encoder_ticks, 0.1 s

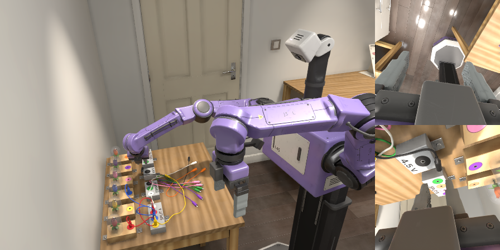R joints 100 21 46 37 -45 -109 -25, 639 -425 94, -17 -51 -84, 94 -33 0, 28. L joints 158 16 19 73 14 -109 48, 531 249 381, 0 0 -100, 0 -100 0, 94. Torso joints 759. Base. Camera 798 718 882, -30 -83 -47, -93 36 -6
3180,2292,2566,2466,1540,804,1762,28,3844,2227,2270,2883,2203,809,2596,94,759,0,0,2048

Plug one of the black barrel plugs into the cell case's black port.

3131,2217,2518,2439,1440,770,1772,28,3844,2228,2270,2884,2203,810,2596,94,759,0,0,2048
